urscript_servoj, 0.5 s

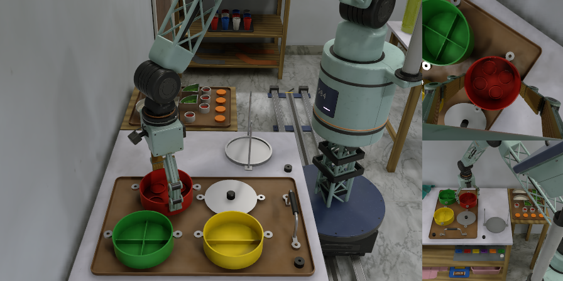R joints -18 54 89 0 38 18, 860 269 44, 0 0 -100, -1 -100 0, 148. Torso joints 149. Base. Camera 1088 1148 867, -31 -75 -59, -92 38 0
servoj([-0.3116, 0.9350, 1.5492, 0.0067, 0.6564, 0.3117])
rq_move(41)
set_torso([0.149])
set_base([0.000, 0.000, 0.0000])

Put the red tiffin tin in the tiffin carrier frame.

servoj([-0.3061, 0.8093, 1.6575, -0.0031, 0.6723, 0.0938])
rq_move(55)
